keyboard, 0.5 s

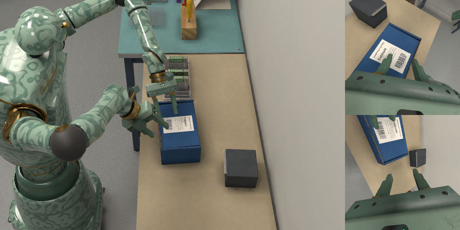R -47 1152 944, 63 77 5, 77 -63 6, 55. L -16 1234 1091, 23 71 -66, -94 -1 -34, 53. Base. Camera 1375, 0 75 66, 100 0 0

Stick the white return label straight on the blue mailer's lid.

R> d1 z5 L> a3 r55 w94 z7
